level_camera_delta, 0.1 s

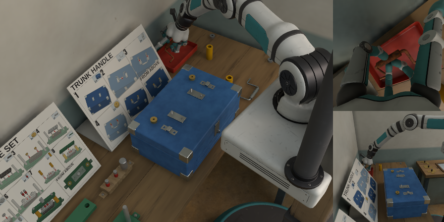R -45 1156 1411, -37 90 25, 73 45 -51, 13, tips 0 -14 131, 107 -35 134, 8 12 132, -8 13 132, -107 -35 134. Base. Camera 1213, -4 75 66, 100 5 0

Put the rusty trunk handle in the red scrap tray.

R500516499500499500487t500505497i503499497m499495497r501496497l496499496 B500500500
